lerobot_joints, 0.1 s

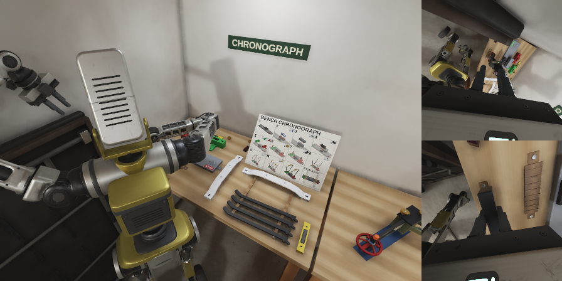R joints 74 41 -91 125 -106 88 53, 326 -119 76, 0 0 -100, 52 -85 0, 23. L joints -15 130 60 98 148 -92 91, 330 181 503, 15 -38 -91, 64 -66 38, 26. Torso joints 431. Base. Camera -547 -17 886, 72 -34 -61, -43 -90 -1
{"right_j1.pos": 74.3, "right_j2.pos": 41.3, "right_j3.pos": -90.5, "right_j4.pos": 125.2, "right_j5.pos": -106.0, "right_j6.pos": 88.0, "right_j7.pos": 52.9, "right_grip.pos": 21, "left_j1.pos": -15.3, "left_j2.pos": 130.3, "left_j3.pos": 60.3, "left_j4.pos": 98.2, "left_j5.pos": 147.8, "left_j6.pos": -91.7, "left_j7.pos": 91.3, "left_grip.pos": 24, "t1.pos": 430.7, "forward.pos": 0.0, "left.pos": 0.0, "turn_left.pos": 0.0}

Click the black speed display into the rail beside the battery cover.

{"right_j1.pos": 75.8, "right_j2.pos": 48.4, "right_j3.pos": -88.7, "right_j4.pos": 123.5, "right_j5.pos": -102.9, "right_j6.pos": 87.6, "right_j7.pos": 44.1, "right_grip.pos": 0, "left_j1.pos": -15.3, "left_j2.pos": 130.3, "left_j3.pos": 60.3, "left_j4.pos": 98.2, "left_j5.pos": 147.8, "left_j6.pos": -91.7, "left_j7.pos": 91.3, "left_grip.pos": 24, "t1.pos": 430.7, "forward.pos": 0.0, "left.pos": 0.0, "turn_left.pos": 0.0}
